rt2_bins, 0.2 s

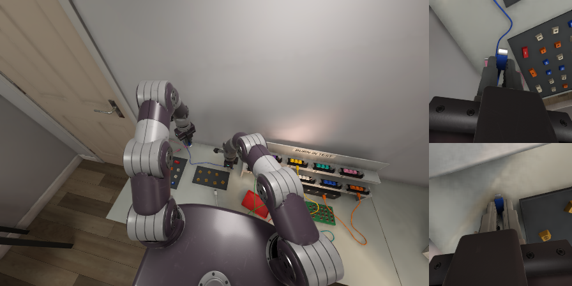R 479 25 18, -1 -7 -100, -100 8 0, 11. L 488 277 194, -1 -2 -100, -81 59 -1, 14. Base. Camera 15 18 904, 57 13 -81, 22 -97 0

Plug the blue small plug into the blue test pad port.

0 127 132 154 128 128 137 254 129 128 127 128 128 128 255 128 128 128
